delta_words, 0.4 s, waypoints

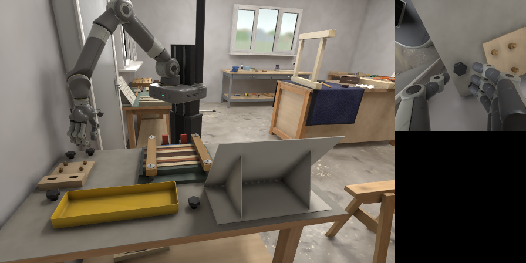R -528 427 919, -1 100 -3, -24 -3 -97, 48, tips 0 -36 176, 30 34 178, 0 34 178, -30 34 178. Base. Camera 1353, 1 37 93, 100 -3 0

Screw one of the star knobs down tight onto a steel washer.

R right 1 down 52 away 1 cw 1 tipleft 1 open 1t500500500i500500500m500500500r500500500
